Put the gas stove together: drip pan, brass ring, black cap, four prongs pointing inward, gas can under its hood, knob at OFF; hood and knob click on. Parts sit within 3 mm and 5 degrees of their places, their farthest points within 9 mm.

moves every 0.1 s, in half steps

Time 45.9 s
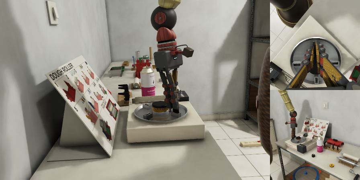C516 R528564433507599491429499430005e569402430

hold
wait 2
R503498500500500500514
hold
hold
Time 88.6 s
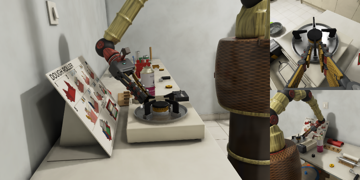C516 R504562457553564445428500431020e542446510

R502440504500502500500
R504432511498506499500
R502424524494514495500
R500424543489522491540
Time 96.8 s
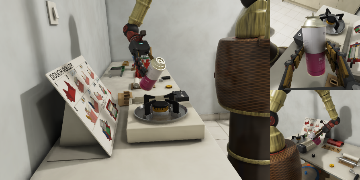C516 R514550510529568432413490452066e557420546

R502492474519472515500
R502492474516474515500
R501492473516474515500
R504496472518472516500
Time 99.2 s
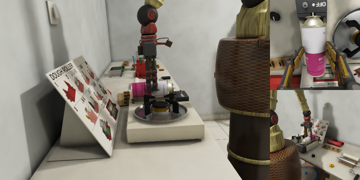C516 R513560483500600501498501400066e573406504

hold
hold
hold
R503494502
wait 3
R502496501
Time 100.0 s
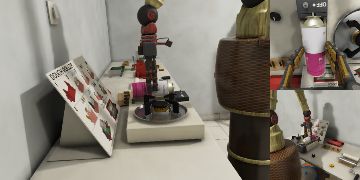C516 R513560484500600501498500400066e573406504

R500498500499502502500
R500508500
R502516501
R504522501
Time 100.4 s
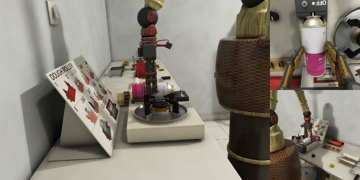C516 R513561484499600500497500400066e571408504

R504522501
R504522501
R502520501
R502516501
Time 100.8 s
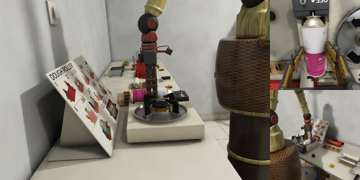C516 R513568484499600500497500400066e569412503

R502512501500500500516
R504506501
hold
hold
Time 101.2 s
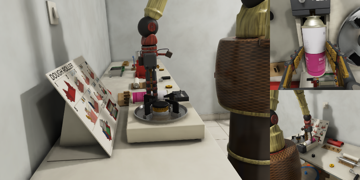C516 R513570484499600500497500400069e568413502

hold
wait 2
R502496501
hold
hold
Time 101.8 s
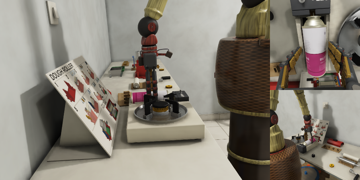C516 R513570484499600500497500400082e568413502

hold
R503478500
R502460501500498500500
R498444503498494499500
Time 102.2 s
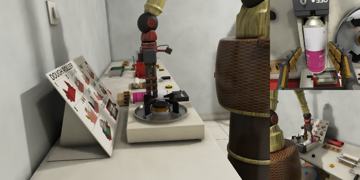C516 R513567484499600500498500400082e569411503

R493442509498488499460
R476458522501478498460
R460478532504470495460
R451492540504466495500
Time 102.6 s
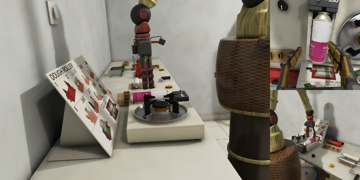C516 R506558489502600501517501401076e570407506

R447496542504464495460
R450496542504462495460
R450494542504462498500
R450494542504464498500
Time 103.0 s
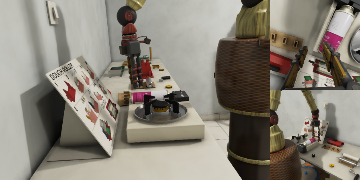C516 R496558497504600504541502409046e563412510

R448496544504464498500
R447498542504464498500
R447498542504464498500
R448496544505464496500
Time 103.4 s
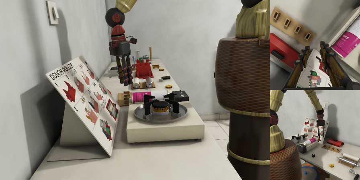C516 R483558508506599509566503425032e556417514

R448496544505464496500
R448496544504464498500
R450496542502464497500
R448496544504464498500
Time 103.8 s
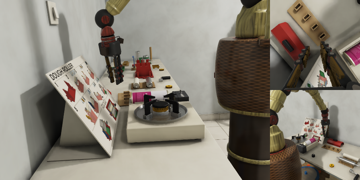C516 R472558516506599512582502443032e550424517

R447496542504464498500
R448496541504462498500
R447496542504462498500
R450498542504464498500
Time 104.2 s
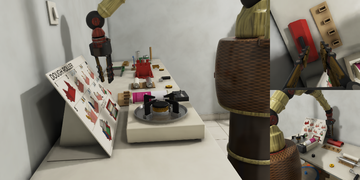C516 R459558526504598517596501472032e545431521

R452500542504464498500
R456504537504468498500
R467508530504472498500
R479516517503480500500
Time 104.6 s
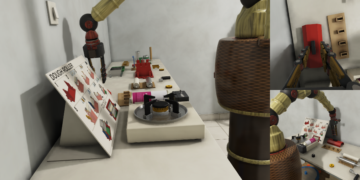C516 R450560534503598521600499494032e540439523

R494520508502490501500
R500512503500496503500
hold
hold
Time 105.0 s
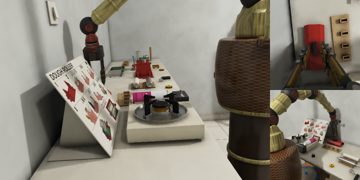C516 R449563534501598521600499497032e539441524

R504496501
hold
hold
R503512500
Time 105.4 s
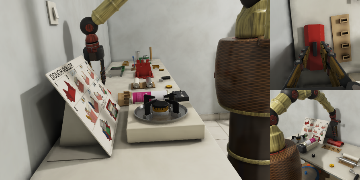C516 R449563534501598521600500497032e539441524

R502526497
R502536497
R502536497
R503530500
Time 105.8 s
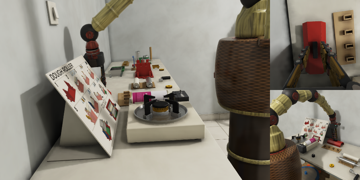C516 R449571533501598521600499497032e538447523

R504522501
R504508501
hold
hold
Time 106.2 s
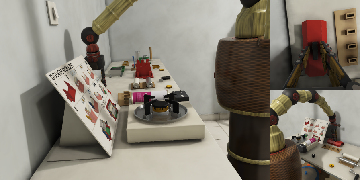C516 R449574533501598521600499497032e537449523

R504496501499500502468
hold
hold
R502496501
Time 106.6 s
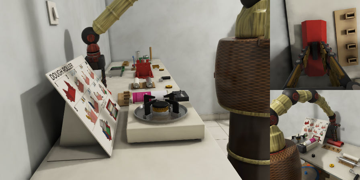C516 R449574533501598521600500497032e537449523

hold
hold
hold
hold
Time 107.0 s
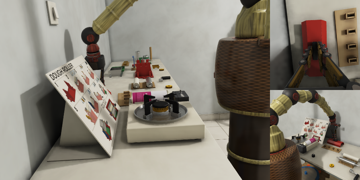C516 R449574533501598521600500497016e537449523

hold
hold
hold
hold
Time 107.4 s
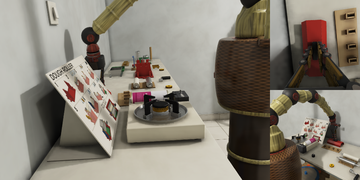C516 R449574533501598521600500497015e537449523

hold
hold
R504478501
R506458502500502500500
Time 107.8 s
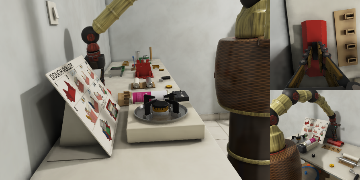C516 R449573533501598521600500497015e538448523

R516436502500512500500
R534424506500522500500
R544412509500528500500
R551408509501534498500
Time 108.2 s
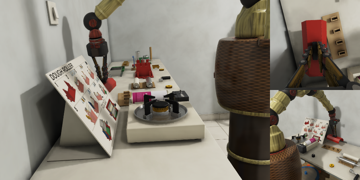C516 R456556534503598520598501480015e543434524

R563418511500536497500
R571434512500536497500
R585452515500536497500
R593468517501538498500
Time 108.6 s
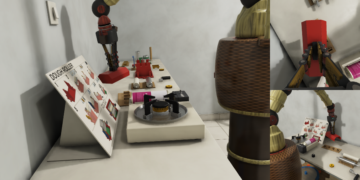C516 R472544537509598518589500455015e552418526

R602482519501536498500
R606490517498536499500
R604494513498536499500
R599496506500536497500
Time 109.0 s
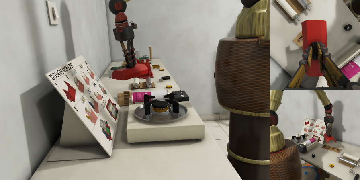C516 R493543539513598515574500433015e563407528

R585496488500536497500
R571496467500536497500
R553496445501536498500
R541496428500536500500
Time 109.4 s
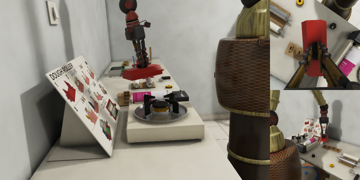C516 R507543530517598511553500415015e569401526

R527496410500536500500
R519496401498534499500
R514498397498534499500
R514496397497536500500
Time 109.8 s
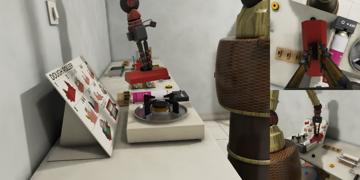C516 R510543512520598507533500406015e570401518

R515496395499536502500
R514496397499534502500
R513502409497530500500
R508506428497526500500
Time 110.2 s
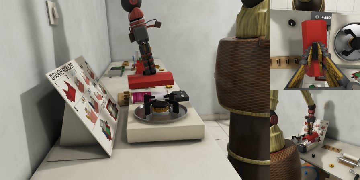C516 R513544488520598501506500400015e571402508

R505516458497518500500
R503522482499510502500
R502516497
hold
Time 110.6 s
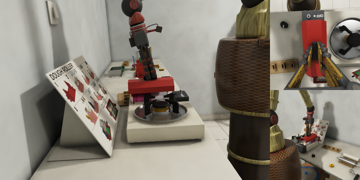C516 R513548484520598499499500400015e569405506

hold
hold
R502508501498500499500
R502520501
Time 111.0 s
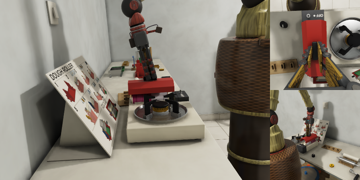C516 R513550484521598499499499400015e569405506

R502528501
R502528501
R504528501
R504526501
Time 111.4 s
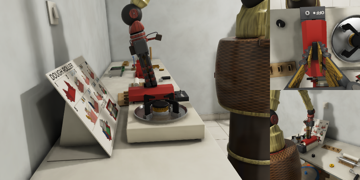C516 R513556484521598499499499400015e565410505

R504520501
R504516501
R503514502
R503518500
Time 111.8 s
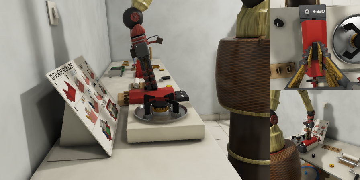C516 R513559484520598498499499400015e564412505

R503524500
R504530501
R504532501
hold
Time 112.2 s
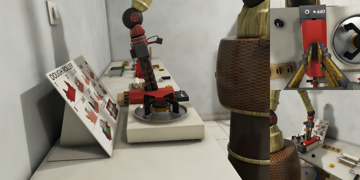C516 R513560484521598499499499400015e563413504

hold
R503520500
R503510500
R503502500
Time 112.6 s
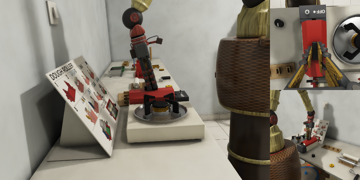C516 R513560484521598499499499400015e563413504

R503494500
R503492500
hold
hold
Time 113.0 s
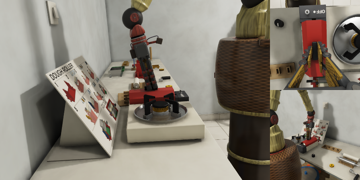C516 R513560484521598499499499400015e564412504

R502494501
R502498501
hold
hold
R503500500499500502517
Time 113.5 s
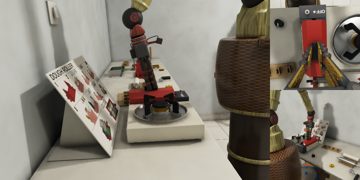C516 R513560484521598499499499400015e564412504

hold
hold
hold
hold
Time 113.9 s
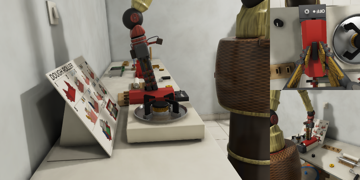C516 R513560484520598499499499400030e564412504

Re498516499
hold
hold
hold
hold
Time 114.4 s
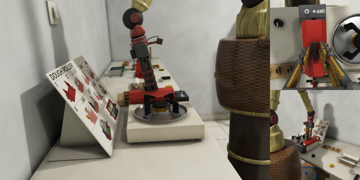C516 R513560484520598499499499400032e565412505

hold
R503478502
R505462504500504500500
R510456513500514500500
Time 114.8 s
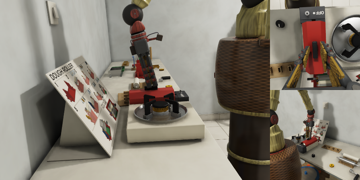C516 R513555484520598498497499400032e566410505

R519466525501524498516
R526476538501532498500
R530488546500536500500
R533494549500536500500
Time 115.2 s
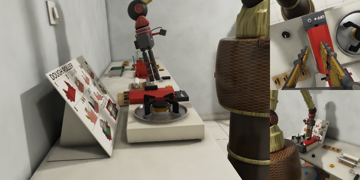C516 R519552493519598493473499404038e571404511

R535494550500536500500
R535496550501538498500
R535496550501538498500
R535498550501536498500
